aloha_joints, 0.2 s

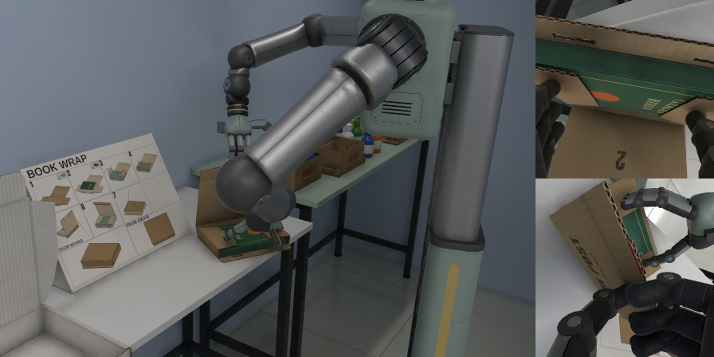R joints 85 50 -101 106 -62 14 34, 454 -158 190, -17 41 -90, -34 83 44, 0, tips 0 0 144, 23 11 108, 0 11 108, -23 11 108. L joints 47 33 -112 110 13 -37 -27, 389 -68 53, 43 -62 -65, 75 65 -12, 120, tips 0 70 145, 23 -68 147, 0 -68 147, -23 -68 147. Torso joints 820. Base. Camera 43 1305 704, 21 -92 -34, -97 -23 4
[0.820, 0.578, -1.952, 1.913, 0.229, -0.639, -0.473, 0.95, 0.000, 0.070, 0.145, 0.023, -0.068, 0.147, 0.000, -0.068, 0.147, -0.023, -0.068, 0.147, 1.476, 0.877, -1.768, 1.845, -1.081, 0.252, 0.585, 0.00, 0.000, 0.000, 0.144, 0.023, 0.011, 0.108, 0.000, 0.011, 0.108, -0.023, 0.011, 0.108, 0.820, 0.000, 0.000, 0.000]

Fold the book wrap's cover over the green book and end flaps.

[0.815, 0.570, -1.956, 1.888, 0.223, -0.630, -0.472, 0.83, 0.000, 0.062, 0.148, 0.023, -0.055, 0.150, 0.000, -0.068, 0.147, -0.023, -0.068, 0.147, 1.405, 0.835, -1.772, 1.824, -1.020, 0.248, 0.549, 0.00, 0.000, 0.001, 0.145, 0.023, 0.011, 0.109, 0.000, 0.012, 0.109, -0.023, 0.011, 0.108, 0.820, 0.000, 0.000, 0.000]
